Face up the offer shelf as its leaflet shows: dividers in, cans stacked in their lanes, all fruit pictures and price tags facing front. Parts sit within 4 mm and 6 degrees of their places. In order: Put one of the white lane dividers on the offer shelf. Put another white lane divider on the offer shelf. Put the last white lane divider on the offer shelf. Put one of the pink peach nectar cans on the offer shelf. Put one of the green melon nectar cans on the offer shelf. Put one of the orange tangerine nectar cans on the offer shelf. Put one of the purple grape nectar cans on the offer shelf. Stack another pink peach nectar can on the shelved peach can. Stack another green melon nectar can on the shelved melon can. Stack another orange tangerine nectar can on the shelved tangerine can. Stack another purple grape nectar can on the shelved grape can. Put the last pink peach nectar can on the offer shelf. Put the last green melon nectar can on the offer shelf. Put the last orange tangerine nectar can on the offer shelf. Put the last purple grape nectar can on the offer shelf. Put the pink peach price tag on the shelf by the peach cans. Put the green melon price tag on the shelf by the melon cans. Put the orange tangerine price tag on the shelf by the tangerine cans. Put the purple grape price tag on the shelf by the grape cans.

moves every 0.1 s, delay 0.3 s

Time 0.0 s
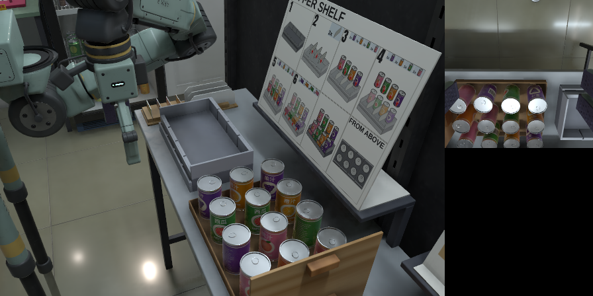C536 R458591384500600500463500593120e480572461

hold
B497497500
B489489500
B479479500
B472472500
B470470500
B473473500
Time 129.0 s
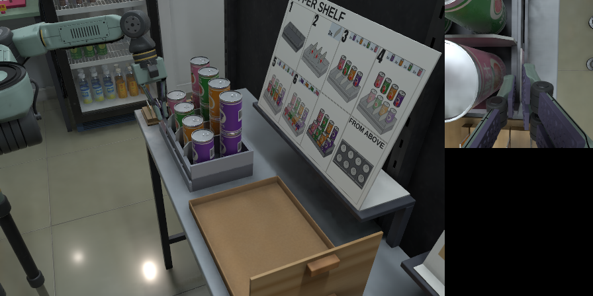C536 R454642493520595475408510463006e352597498

R497492499
R496485500
R494479507
R491478517499500501504
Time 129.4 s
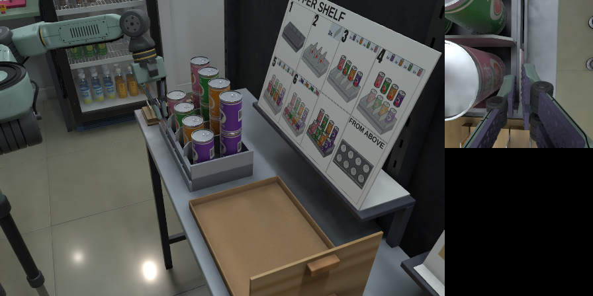C536 R453641493520595475408510462006e352596498

R484484535499500503500
R477494550498501505507
R474506556498501506500
R476515551498500505500
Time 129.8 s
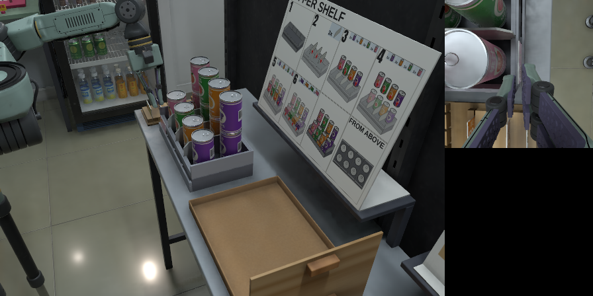C536 R449633500519595474408508462010e351593497

R484522534499500504500
R492524518
R498516506
hold
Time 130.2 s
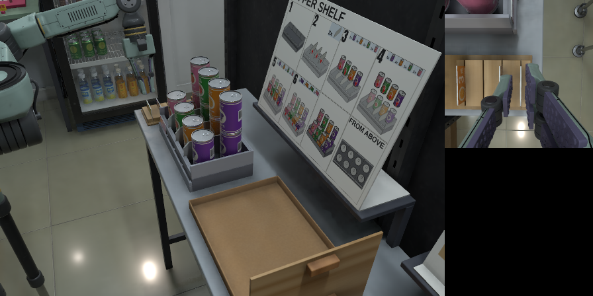C536 R439637520513595471407501463014e352595498

hold
hold
R500508500
R500515500
R500517499
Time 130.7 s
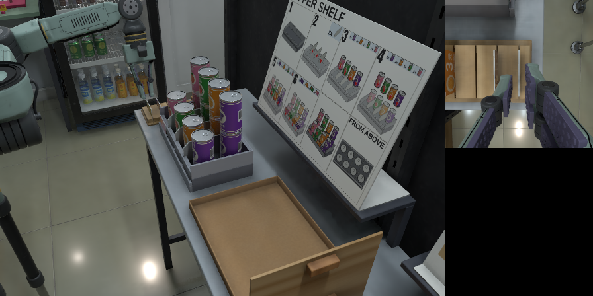C536 R439641521512595471407500463014e352597498

R500513499500500501486
R500508500
R500504500
R500502500
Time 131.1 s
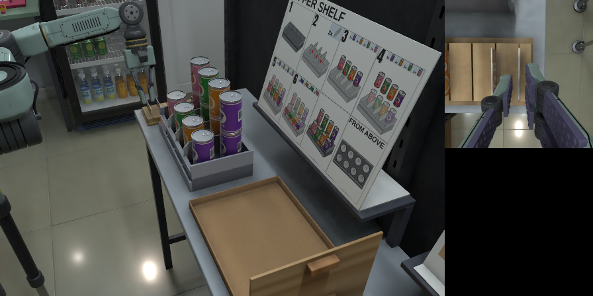C536 R439647521511595471407500463014e352600498

hold
hold
hold
hold
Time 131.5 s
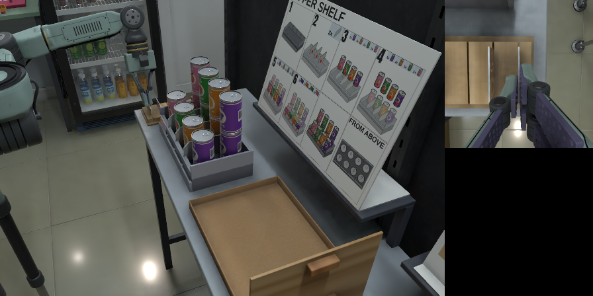C536 R439648521511595471407499463001e352600498

R501486498
R503471492501500499500
R511465475501500498500e499479498
R518471457501500498500
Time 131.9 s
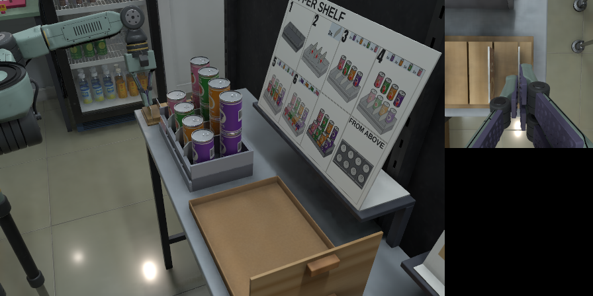C536 R439648521511595471407499463001e352599498

R523478445501500497500
R524484440500500496500
R526487437500500496500
R526491438500500496500
